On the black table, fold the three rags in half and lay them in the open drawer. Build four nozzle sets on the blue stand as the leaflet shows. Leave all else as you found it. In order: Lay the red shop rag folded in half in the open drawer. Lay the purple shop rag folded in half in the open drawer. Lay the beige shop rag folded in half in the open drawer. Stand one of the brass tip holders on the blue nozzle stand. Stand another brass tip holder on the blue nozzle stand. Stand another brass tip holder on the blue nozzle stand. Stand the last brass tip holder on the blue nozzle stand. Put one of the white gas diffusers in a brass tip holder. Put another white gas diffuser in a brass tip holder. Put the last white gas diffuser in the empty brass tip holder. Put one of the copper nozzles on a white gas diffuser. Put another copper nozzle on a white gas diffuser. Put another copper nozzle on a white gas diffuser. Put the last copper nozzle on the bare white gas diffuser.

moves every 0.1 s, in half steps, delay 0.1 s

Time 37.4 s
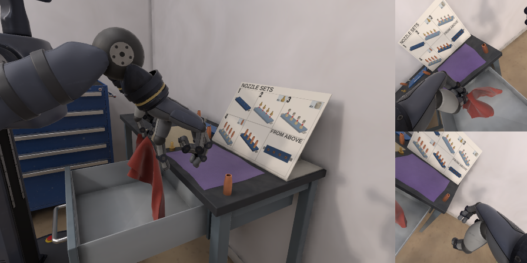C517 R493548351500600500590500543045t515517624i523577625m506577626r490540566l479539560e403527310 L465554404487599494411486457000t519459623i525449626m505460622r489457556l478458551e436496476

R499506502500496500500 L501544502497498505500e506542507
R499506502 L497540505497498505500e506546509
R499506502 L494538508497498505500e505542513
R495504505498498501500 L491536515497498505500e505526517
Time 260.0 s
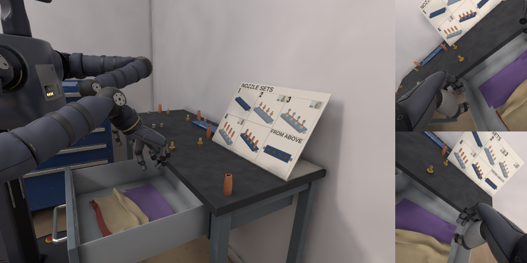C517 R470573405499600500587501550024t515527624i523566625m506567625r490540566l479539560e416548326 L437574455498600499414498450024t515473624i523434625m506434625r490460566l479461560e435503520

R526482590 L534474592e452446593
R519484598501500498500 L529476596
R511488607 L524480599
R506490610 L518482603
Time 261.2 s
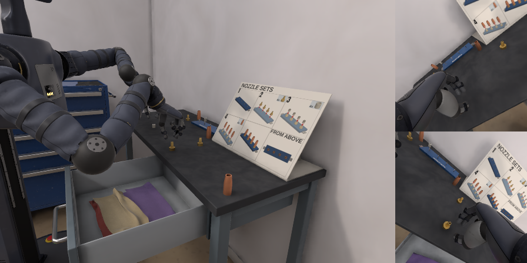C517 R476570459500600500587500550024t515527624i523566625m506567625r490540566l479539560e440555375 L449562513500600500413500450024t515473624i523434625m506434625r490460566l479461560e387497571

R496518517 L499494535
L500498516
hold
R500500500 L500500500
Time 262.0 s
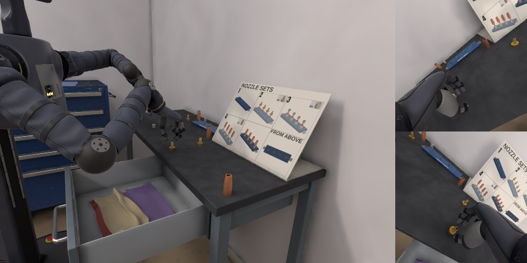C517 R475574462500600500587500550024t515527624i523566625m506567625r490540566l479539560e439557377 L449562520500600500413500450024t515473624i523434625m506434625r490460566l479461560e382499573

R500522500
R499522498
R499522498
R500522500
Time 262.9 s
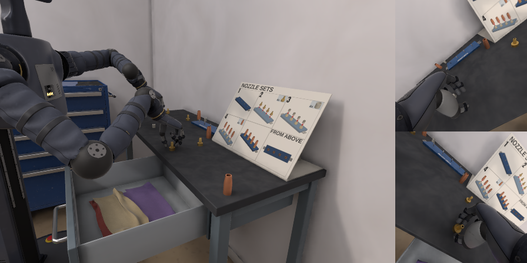C517 R475580462500600500587500550024t515527624i523566625m506567625r490540566l479539560e437560375 L449562519500600500414500450024t515473624i523434625m506434625r490460566l479461560e382499573

hold
Ri500495500m500495500
Rt500505500i500494500m500495500
Rt500504500i500495500m500495500
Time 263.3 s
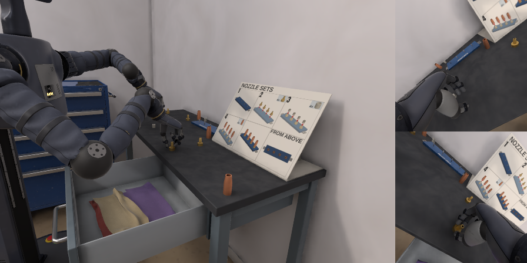C517 R475580462500600500587500550012t515534625i524560626m506561625r490540566l479539560e437560375 L449562519500600500414500450024t515473624i523434625m506434625r490460566l479461560e382499573

Rt500505500i500494500m500495500
Rt500505500i500500499m500495500
Rt500505500m500497500
Rt500503499i500497499m500498499
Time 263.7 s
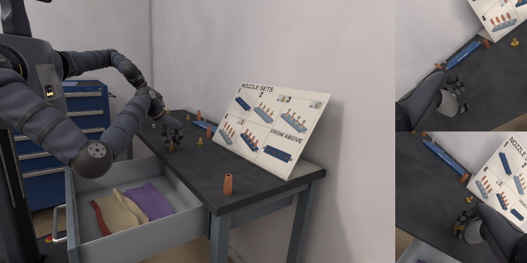C517 R476580462500600500587500550004t515538625i524557625m506557626r490540566l479539560e437559376 L449562519500600500414500450024t515473624i523434625m506434625r490460566l479461560e382499573

Rt501507497i499494499m500497498r500500498l500501498
Rt500506497i499495499r500500497l501500497
Rt500505498l501500497
Rt500506498m500497498r500500497l501500497
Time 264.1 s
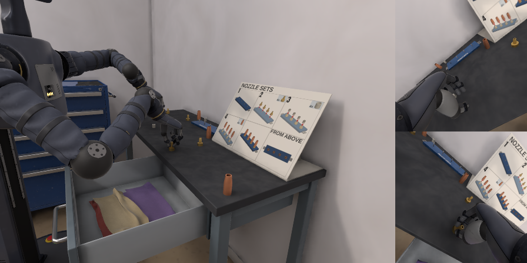C517 R475580462500600500587500550002t515538624i523555625m506556625r490540563l479539557e437559375 L449562519500600500414500450024t515473624i523434625m506434625r490460566l479461560e382499573

Rt501507497m500496498r500500497
Rl500500498
Rt500507498r500500497l500500498
Ri500497499l500501498
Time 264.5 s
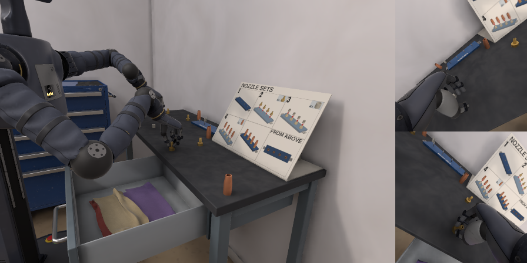C517 R475580462500600500587500550002t515538624i523555625m506556625r490540560l479539554e437560375 L449562519500600500414500450024t515473624i523434625m506434625r490460566l479461560e382499573

hold
Rr500501498l500501498
hold
Ri499497499l500501499
Rt500508497r500501499l500501499
hold
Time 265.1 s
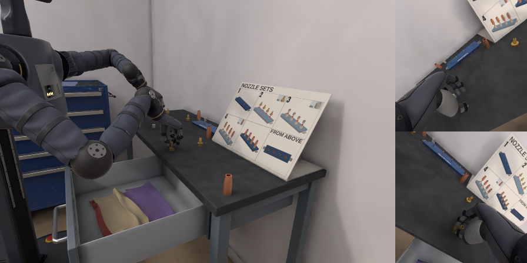C517 R475580462500600500587500550002t515539624i524555625m506556625r490541557l478541552e437560375 L449562519500600500414500450024t515473624i523434625m506434625r490460566l479461560e382499573

Ri499496499l500501499
Rr499501499
R500494500
R500486500t500508497m500495498r499501499
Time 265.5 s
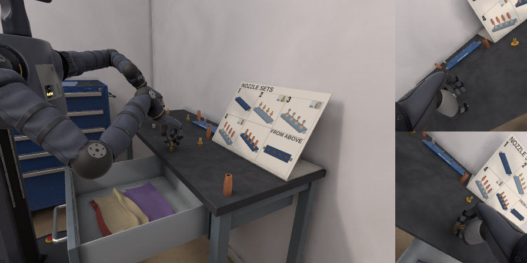C517 R475580462500600500587500550001t515539624i524554625m506556625r490542556l478542551e437559376 L449562519500600500414500450024t515473624i523434625m506434625r490460566l479461560e382499573

R500474500e513484501
R500462500 Le501490498
R500456500
R500454500
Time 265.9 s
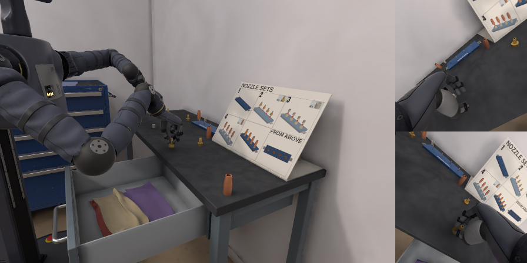C517 R476573462500600500587500550001t515539624i524554625m507556625r489543556l478542551e440556376 L449562519500600500414500450024t515473624i523434625m506434625r490460566l479461560e382497573

R500456500
R500456500
R498460501t501509497i499496498
R500468500i499495498
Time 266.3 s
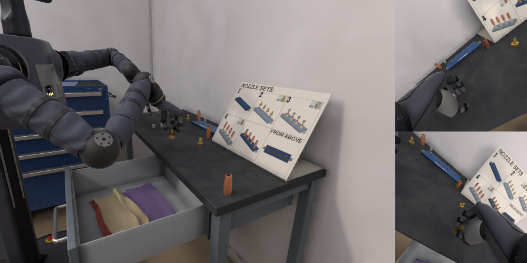C517 R476565462500600500587500550001t515539624i524554625m507556625r489543556l478542551e443552378 L449562519500600500414500450024t515473624i523434625m506434625r490460566l479461560e382497573

R500480500
Ri499496499
hold
hold
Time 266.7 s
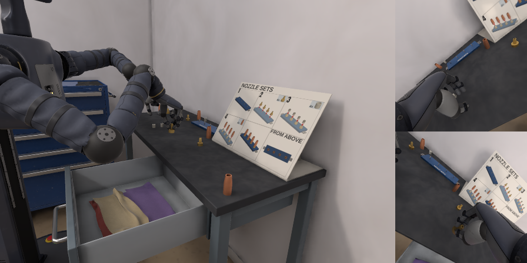C517 R476561462500600500587500550001t516539624i524554625m507556625r489543556l478542551e444551379 L449562519500600500414500450024t515473624i523434625m506434625r490460566l479461560e382497573

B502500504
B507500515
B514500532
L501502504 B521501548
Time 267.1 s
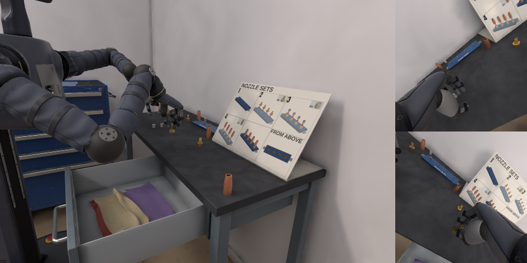C517 R476561466500600501585500552001t516539624i524554625m507556625r489543556l478542551e449551384 L449561522500600500415500448024t515473624i523434625m506434625r490460566l479461560e380497575

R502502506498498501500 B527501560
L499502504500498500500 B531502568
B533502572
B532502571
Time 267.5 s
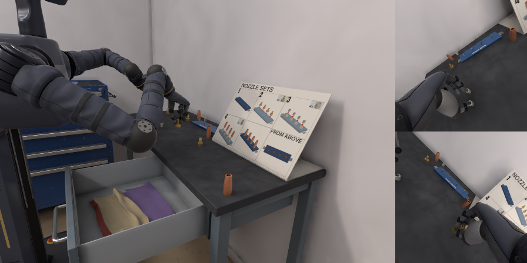C517 R481562492500600500574500567000t516542623i523553625m506555625r489543556l478542551e469551407 L443562542500600500426500432024t515473624i523434625m506434625r490460566l479461560e365498581

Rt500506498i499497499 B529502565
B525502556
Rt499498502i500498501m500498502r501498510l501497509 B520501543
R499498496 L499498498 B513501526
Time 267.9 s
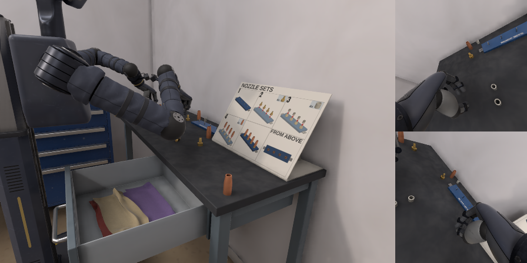C517 R480562518500600500560500580000t515544622i523553625m506553624r490542556l478542551e483550431 L434562561500600500440500420024t515473624i523434625m506434625r490460566l479461560e351498585

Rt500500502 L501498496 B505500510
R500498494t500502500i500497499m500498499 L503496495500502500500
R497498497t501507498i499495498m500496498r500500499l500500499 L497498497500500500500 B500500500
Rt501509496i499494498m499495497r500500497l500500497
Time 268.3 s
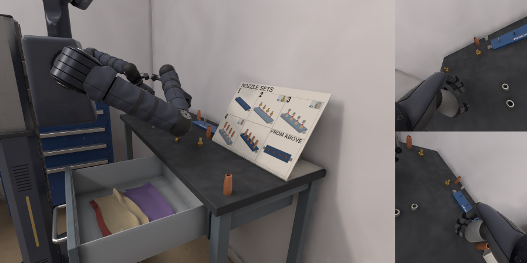C517 R480561522500600500558500582000t515542625i524551626m506551626r490541566l479539560e485551433 L433561563500600500442500419024t515473624i523434625m506434625r490460566l479461560e349498585

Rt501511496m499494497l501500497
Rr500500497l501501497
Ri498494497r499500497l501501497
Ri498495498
